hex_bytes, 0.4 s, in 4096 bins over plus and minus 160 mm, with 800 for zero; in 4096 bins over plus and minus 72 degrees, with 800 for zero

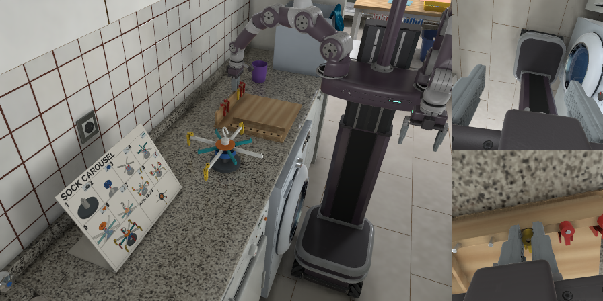R 49 873 1738, -3 100 2, 39 0 92, 14. L 633 691 980, 0 100 0, -92 0 39, 94. Base. Camera 971, 0 59 80, 100 0 0

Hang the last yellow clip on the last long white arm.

77C71E4DD800800800FFF7FF8047FF800800800000800800800
